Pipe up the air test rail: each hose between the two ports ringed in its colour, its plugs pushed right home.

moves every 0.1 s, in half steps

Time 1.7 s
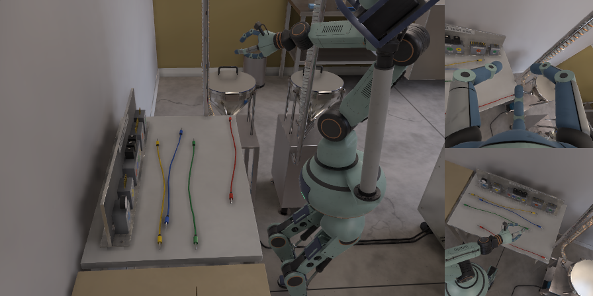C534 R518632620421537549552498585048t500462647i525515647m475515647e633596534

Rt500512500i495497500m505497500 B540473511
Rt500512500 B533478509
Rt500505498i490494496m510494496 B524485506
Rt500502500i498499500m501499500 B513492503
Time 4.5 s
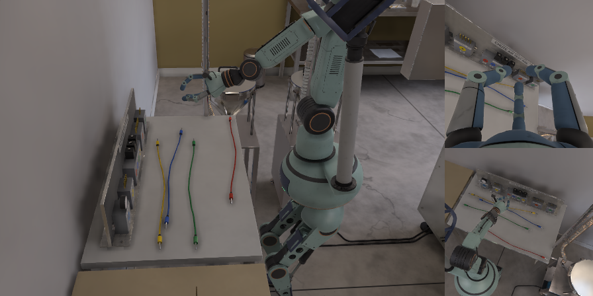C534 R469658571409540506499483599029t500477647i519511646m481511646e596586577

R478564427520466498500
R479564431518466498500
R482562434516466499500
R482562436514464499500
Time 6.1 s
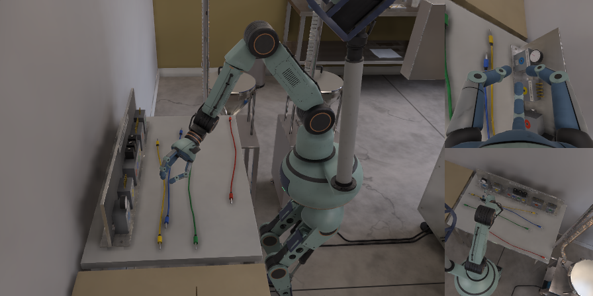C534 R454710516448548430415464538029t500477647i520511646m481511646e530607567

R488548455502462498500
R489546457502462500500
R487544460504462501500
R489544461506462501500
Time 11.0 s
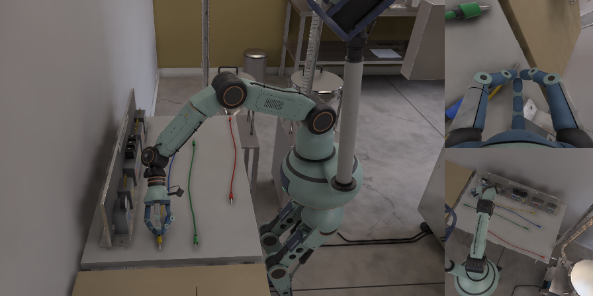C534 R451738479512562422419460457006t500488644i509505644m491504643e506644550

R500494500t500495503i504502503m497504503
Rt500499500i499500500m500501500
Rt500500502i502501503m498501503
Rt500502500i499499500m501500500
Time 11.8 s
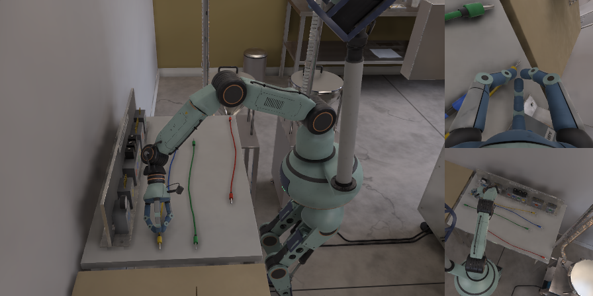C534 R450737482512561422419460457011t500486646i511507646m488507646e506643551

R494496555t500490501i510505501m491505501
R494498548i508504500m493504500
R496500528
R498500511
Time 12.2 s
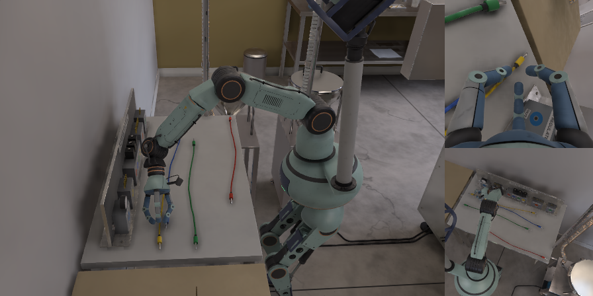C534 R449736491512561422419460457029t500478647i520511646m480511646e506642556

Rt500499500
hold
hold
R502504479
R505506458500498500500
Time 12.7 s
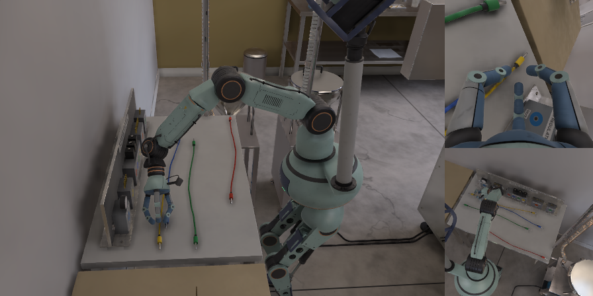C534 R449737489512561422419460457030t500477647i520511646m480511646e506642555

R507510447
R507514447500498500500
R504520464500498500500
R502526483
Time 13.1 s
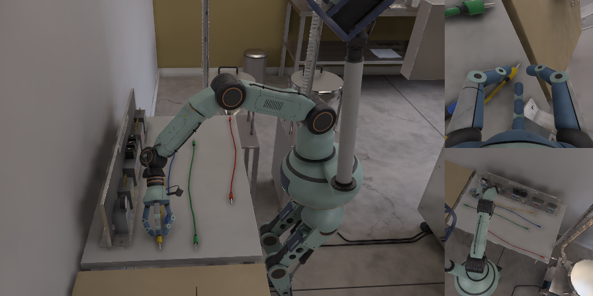C534 R451740479514562422420461455030t500477647i520511646m480511646e506646550

R499526496
R500522498
R500516500
hold
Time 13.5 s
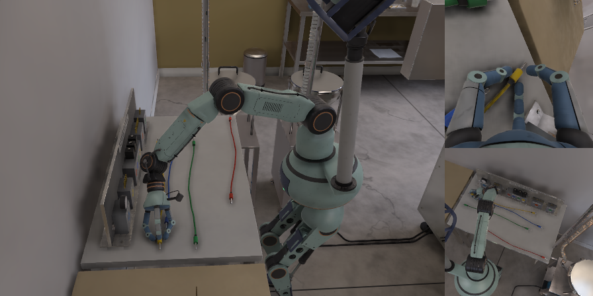C534 R451744478514561422420461455029t500479646i520511646m481512646e504649549

hold
Rt500497501
Rt500496501m499499501
hold
Rt500503501i495497500m503496500
Rt500500501i499499500m500498500
Rt500502500i494497498m505496498
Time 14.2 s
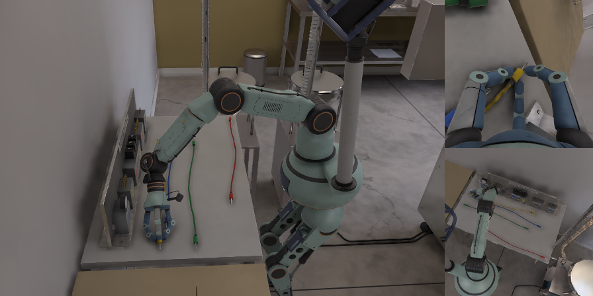C534 R451744479514561422420461455023t500482646i518510647m483511646e504649549

R500506498t500505498i490495496m509494496
Rt500506498i490494496m510494496
Ri493496497m507495497
R500504500t500504499i496498498
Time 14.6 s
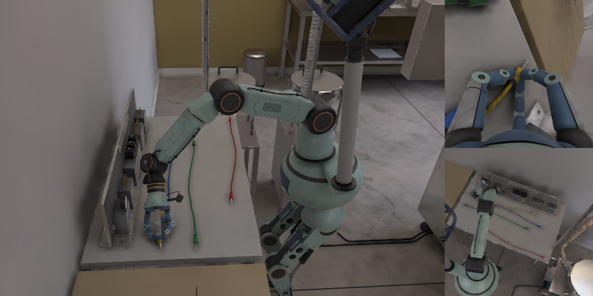C534 R451745478514561422420461455010t500485644i509505643m489509644e504650549

Rt500504499i498499499m505493497
R500504500
Rt500504499i499499500
hold
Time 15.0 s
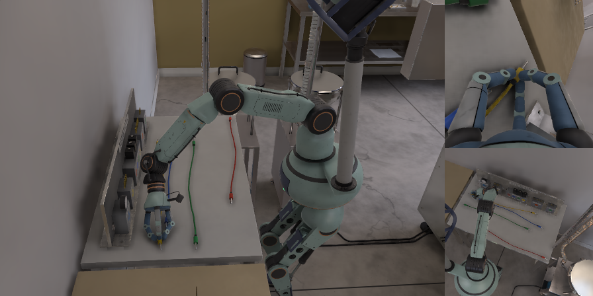C534 R451745478514561422420461455009t500486645i507504642m489509645e504650549

R500496498
R500488498
R500476500m504493497
R500470500t500502499i503502502m501495499
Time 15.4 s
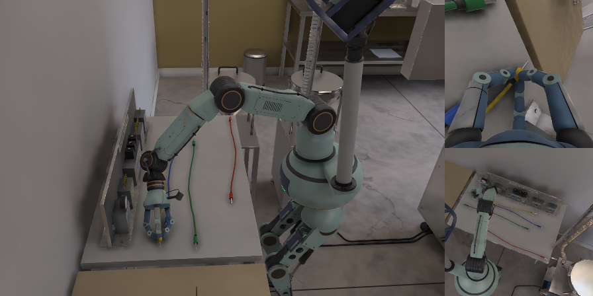C534 R451741478513562422420461455008t500485645i507504642m489509645e505648549

R500472500i504503503m500495500
R500480500i504502502
R500488500t500502499
R500494500
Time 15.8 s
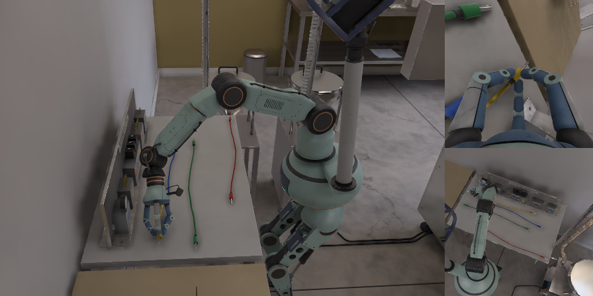C534 R451737478513562422420461455013t500484646i511506644m486507646e506644549

hold
hold
Ri499500500m503497498
hold
R500500502
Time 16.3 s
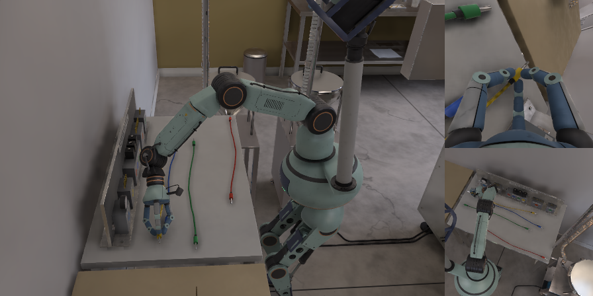C534 R451737478513562422420461455013t500484646i511506644m486507646e506644549

R500496508500508500500
R500490516502518500500
R500484527502528500500
R501484533502534498500
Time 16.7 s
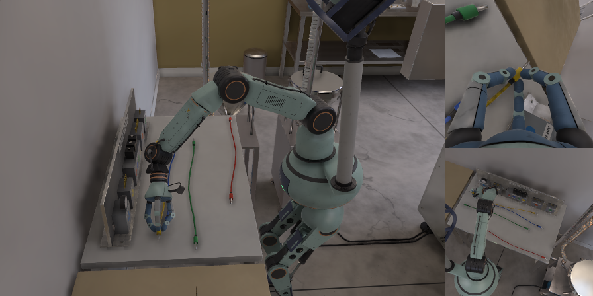C534 R450735482504562422415461465012t500484646i510506644m487507646e509638551

R502486536502536498500
R500490537502536500500
R500492539504536499500
R502494538503536497500
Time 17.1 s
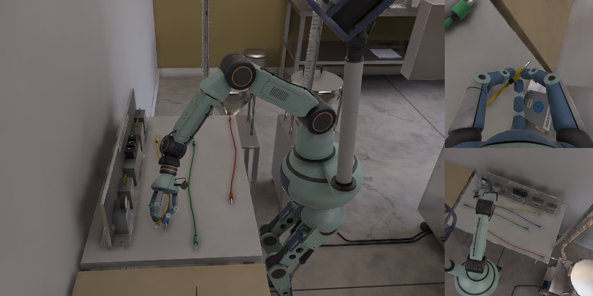C534 R450733490483563424408462489012t500484646i510506644m487507646e514628555

R502496538503536497500
R500498539502536500500
R501498541502538500500
R501498541503538497500
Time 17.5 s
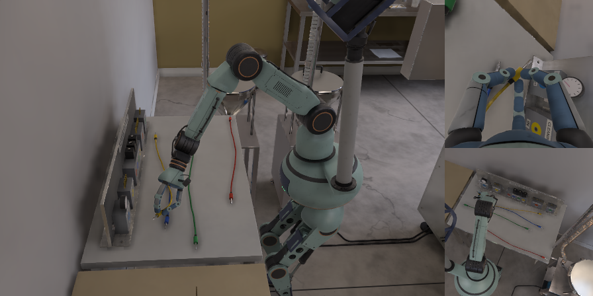C534 R450732499464564432408463514012t500484646i510506644m487507646e519621557

R500498539503536497500
R500498537502536500500
R500496537502536500500
R500498537503538497500
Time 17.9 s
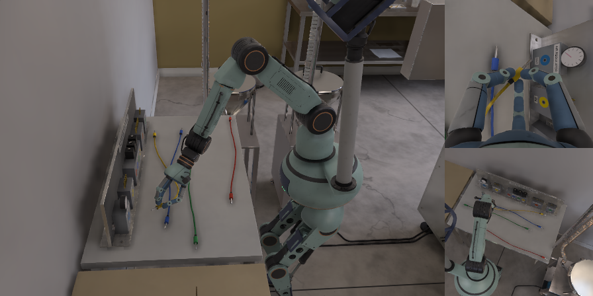C534 R449732508448566445415464538012t500484646i510506644m487507646e523616557

R500496537503538497500
R498498537502538500500t500503499m503497498
R494498536502538500500
R489500533504538499500
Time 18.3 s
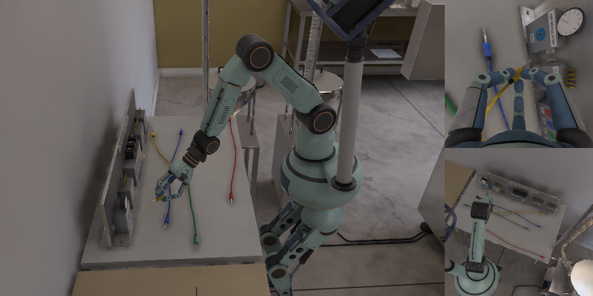C534 R449731515437567460426465557012t500484646i510506644m487507646e526613556

R484502532503538497500t500503499m503497498
R480502531502538498500
R475504526502536500500t500504499i499499499m504496498
R474506522502534500500i498499499
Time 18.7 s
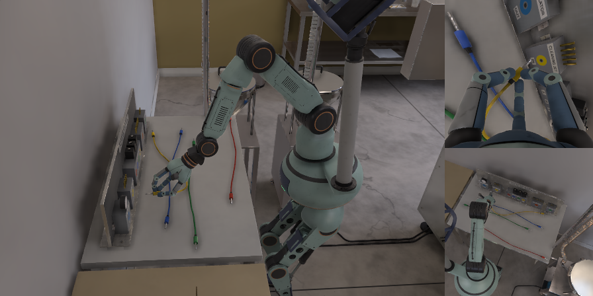C534 R444732523430569482446464576011t500485646i510506644m488508645e527614553

R480504511502526500500t500505498i497498498m505495497
R486504503502518500500i499499500m504495498
R492504500502512500500t500505498i499499500
hold
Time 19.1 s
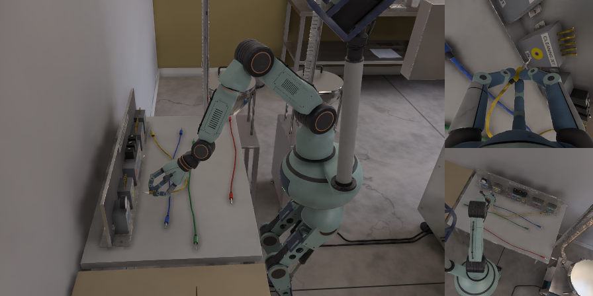C534 R441733525428569493457464583010t500485646i508505644m488508646e526616550

R498500500m504494497
hold
hold
hold
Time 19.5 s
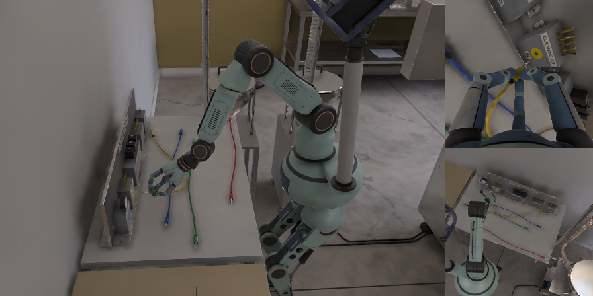C534 R440733525428569494458464583009t500485646i508505644m488508646e526616550

R490498500500508492500
R480498500501516485500i501500500m504493497
R477500499500516484500
R479500498501512485500
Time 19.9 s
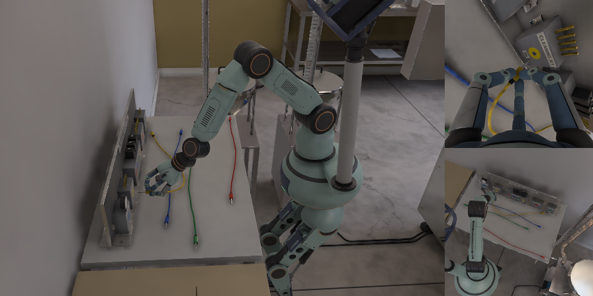C534 R438733525433574499461466586010t500485646i509505644m488508646e525617549

R483500498500508492500
R487500497499504496500
R491500498
hold
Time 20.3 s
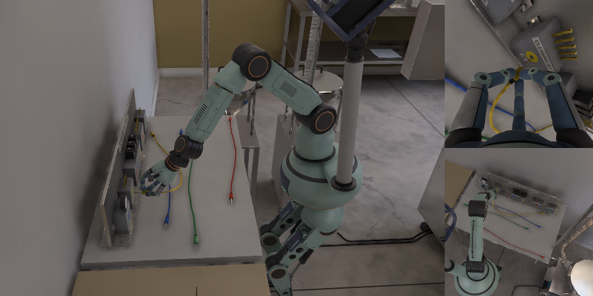C534 R434733524437578502464468588010t500485646i509505644m488508646e524618549

R498500500t500506497i500501501m503493497
hold
hold
hold
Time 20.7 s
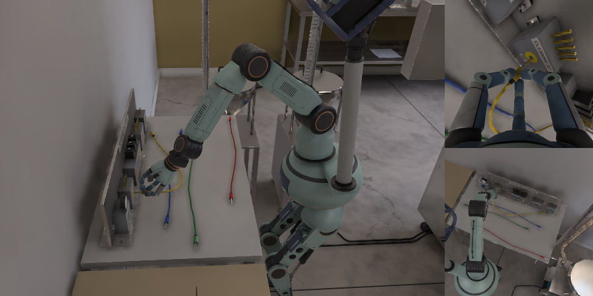C534 R434733525437578502464468588010t500486646i509506645m488508646e523618549

R496502501
R492504502
R488504501
R487502499
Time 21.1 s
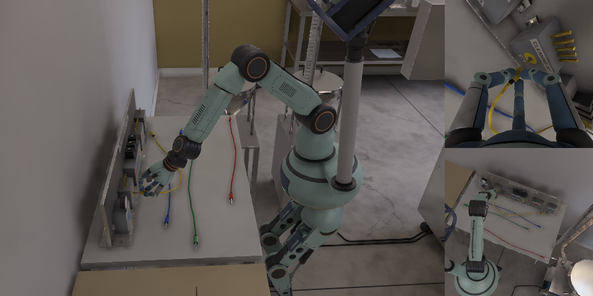C534 R432734525437578502464468588010t500486646i509506645m488507646e523619549

R487500499i498498498m504494497
R490500500i498499499
R492500500t500501500i497498498m505500498
Rt500501500i497498498m505500498
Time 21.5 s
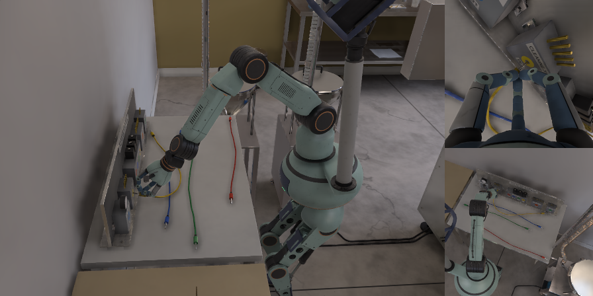C534 R430734525437578502464468588002t500491643i508504643m491503643e522620549

Rt500500501i498499499m503500499
R498500500t500498501i502501501m499501501
hold
Ri501501501
hold
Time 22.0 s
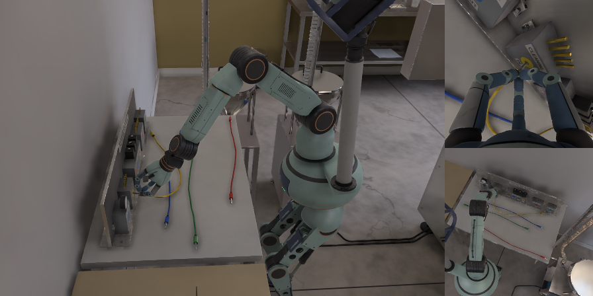C534 R430734525437578502464468588004t500489645i509505644m492504644e521621549

Rt500497501i503502501m497502501
R500500500500500502500t500492502i508504502m492505503
R502502502501498506500t500489502i511506502m489506503
R502502502500496510500m490505502
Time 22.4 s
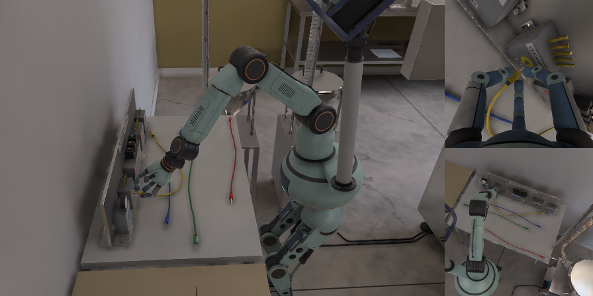C534 R430734525435576502464467587022t500480647i516509646m484509646e522621549

R504500501500494516500i505503501m494503501
R504500501499492525500
R506500499498488529500
R506502499498486529500
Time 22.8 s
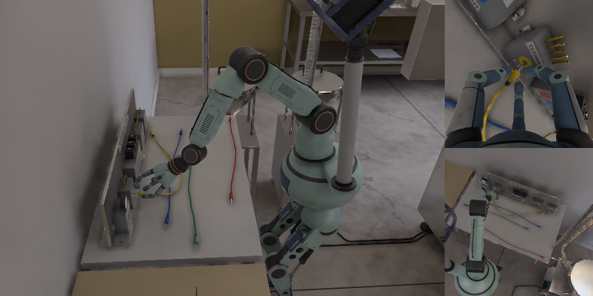C534 R431733525422563497464461585029t500477647i520511647m480511647e521621548

R504502499497490525500
R502502498498492519500
R502500500498496511500
R502500500499498504500
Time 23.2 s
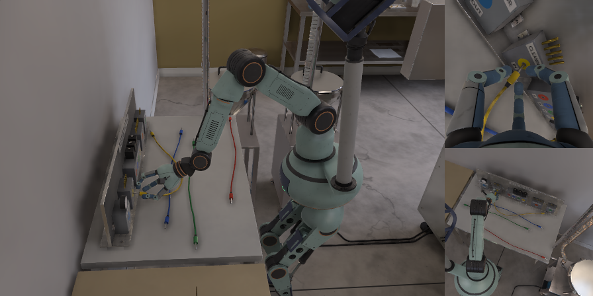C534 R431733524416554492465458584029t500477647i520511647m480511647e520623548

hold
R500500500
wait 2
R501508506501494504500
R502516508500490508500
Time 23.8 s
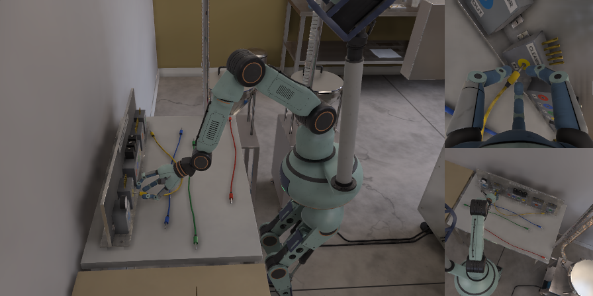C534 R431734525415552490464457583029t500477647i520511647m480511647e519624549

R501518506498488509500
R503514503499490506500
R502508502
R502504500500498500500
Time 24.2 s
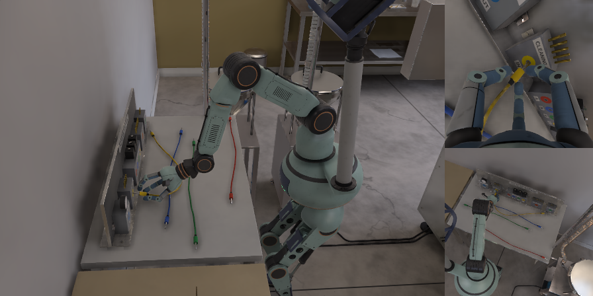C534 R431737526414548485461456581029t500477647i520511647m480511647e516627550

hold
hold
Rt500505500i495497500m505497500
Ri491495500
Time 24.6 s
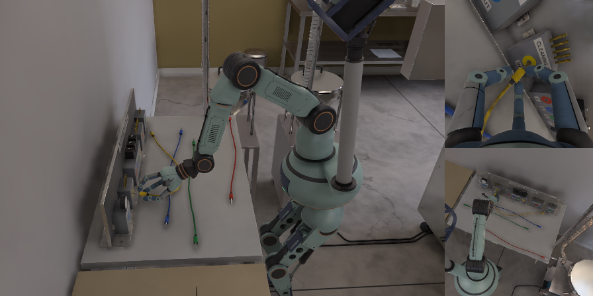C534 R432737526414549484460456581025t500480647i518510647m482510647e516627550

Rt500505500i495498500m505497500
Rt500505500i495497500m505497500
Rt500505500m505497500
Rt500502499i496498498m504498498
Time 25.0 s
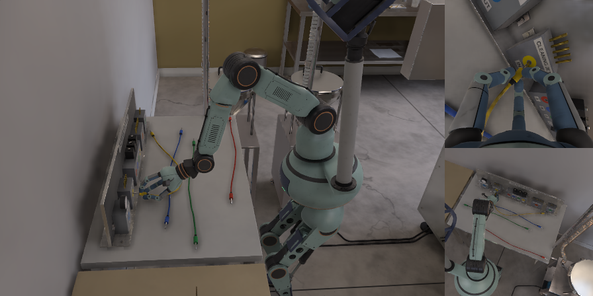C534 R432737526414549484460456581015t500484647i512507647m486508648e516627550

Rt500505497i493496496m508496495
Rt500507496i490494494m510494493
Rt500505497i495497497m506496496
Rm505495497
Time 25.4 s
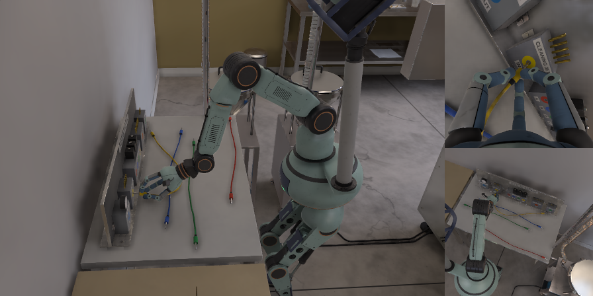C534 R432737526414548484461456581012t500485646i510506645m488508646e516626550

Rt500506497i495497498m506494497
Rt500505498i496498499m505495497
Ri497499499m505495497
Ri497498499
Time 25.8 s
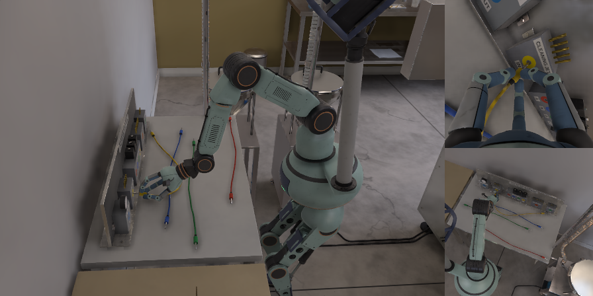C534 R432737525414548484461456581012t500485646i510506645m487508646e516627550

Rt500506497i496498498m506493496
Rt500505498i498498499m505494497
Rt500506497i497498498m506493496
Rt500505498i498499499m505494497
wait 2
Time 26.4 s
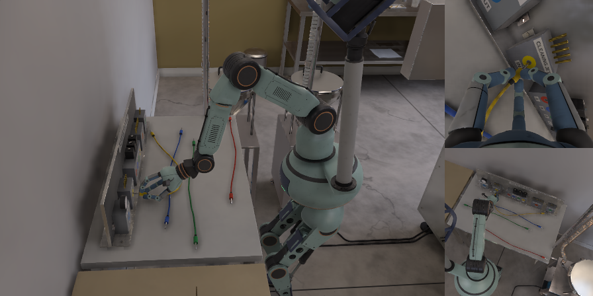C534 R432737525414548484460456581012t500484646i510506645m487508646e516627550

R498498500501502494500
R498494498501506487500
R499490496502510481500
R499488496503512475500
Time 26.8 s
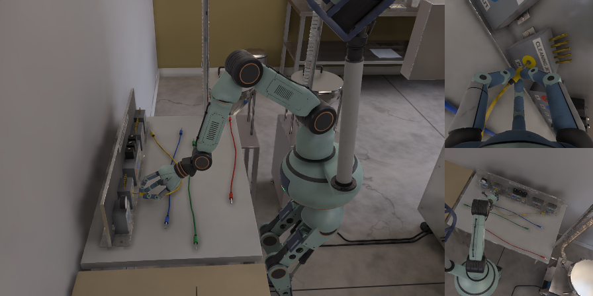C534 R432736525418555488460459582012t500484646i510505645m487507646e518624550

R497488497502512473500
R497488495501510475500t500506497i499500500m505493496
R499492494502508479500
R497494497501506485500
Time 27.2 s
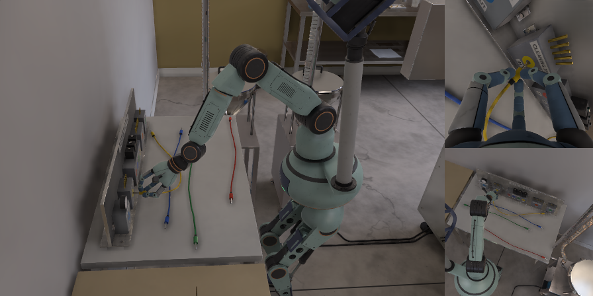C534 R432734525428569495460465584012t500485646i510506645m487507646e522620550

R493496497
R489500498
R490500500
R494500501
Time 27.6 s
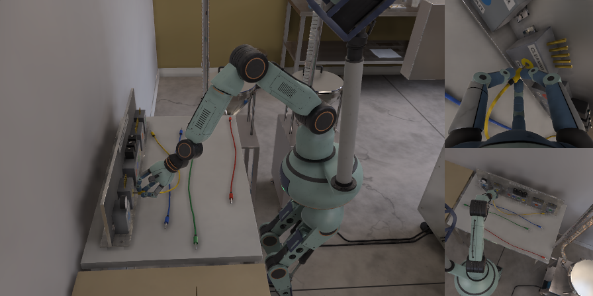C534 R430733524430571495460466585012t500485646i510506645m487507646e522620550

R496500501t500507497i498499500m506493496
Ri497498499m507492495
Rt500508496i496497498m508491494
hold
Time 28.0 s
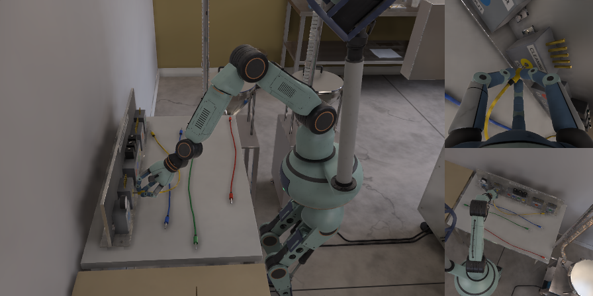C534 R430733524430571495460466585011t500485646i509505645m487507646e522620550

Rt500510495i494496497m510490493
R492502500t500515492i488492492m516487488
R487502499t500516491i486491491m518486487
R485502499i487492492m519486487
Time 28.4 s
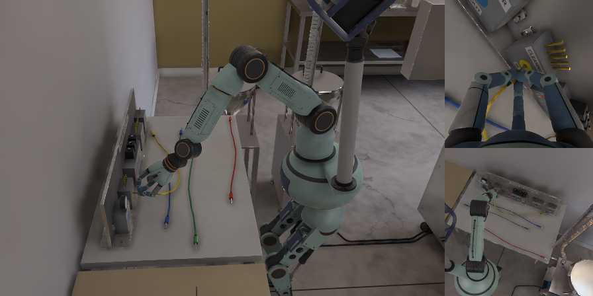C534 R429733524430571496460466585002t500489644i503501641m488506645e521621550

R485502499i489495493
R487504499t500511495i490495493m519490488
hold
hold
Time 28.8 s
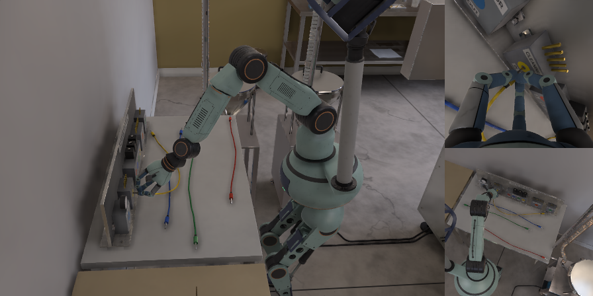C534 R428733524430572495460466585000t500489643i500501640m491507645e521621550

hold
R497508503501500506500i492495495
R500510502499500515500t500505497i498498498m509491493
R505512503499500523500t500496501i509505504m498498499
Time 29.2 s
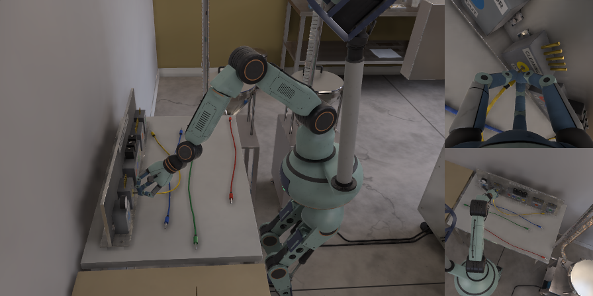C534 R428733524425566495462463585000t500489643i501501640m492508644e521621549

R509512502498498529500t500489503i517510506m490502502
R513514501499498533500t500488503i517510506m488503502
R513512501499498533500t500490503m489503503
R512508499497498533500t500496501m494502501
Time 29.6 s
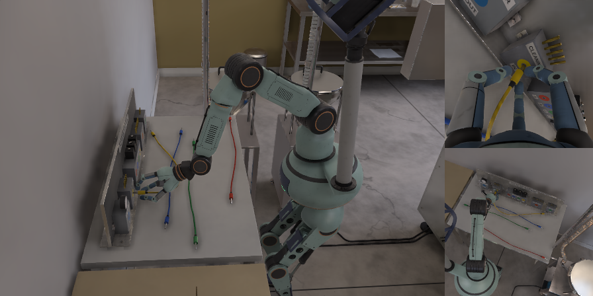C534 R430735524413550494470457585026t500478647i517510646m482511646e518626547

R512506499497498533500t500500501m498501500
R512506499499498533500t500502499
R510506498498498529500m501500500
R508506500499500523500
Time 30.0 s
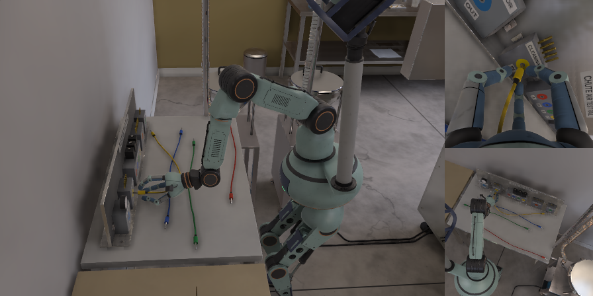C534 R432735524404527492480452585028t500478646i519511647m481511646e514635543

R506504501499500515500
R504502501500500508500
hold
R500500500500500502500
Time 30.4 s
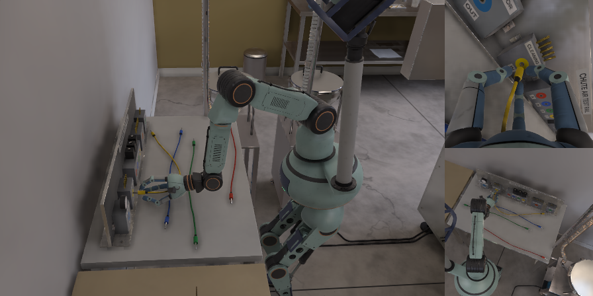C534 R433735524403521492483451585028t500478646i519511647m481511646e512638542

hold
hold
R506500501t500504500i496498500m504497500
R513500501
